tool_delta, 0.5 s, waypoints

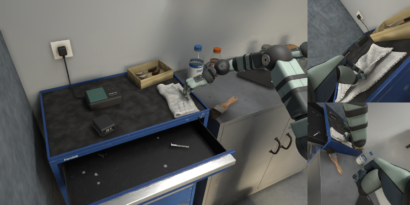R 536 525 907, -16 98 8, -86 -18 47, 0, tips 18 37 68, 15 40 105, 5 36 62, -8 34 56. L 149 655 921, -32 94 10, 90 28 32, 0, tips 14 -33 105, 14 -45 106, 5 -37 53, -8 -36 47. Camera 806, 0 61 79, 100 0 0

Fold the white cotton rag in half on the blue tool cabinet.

R500500500t500501499i500500500m500500500r500500500 L500499501t503467482i507533480m500500500r500500500
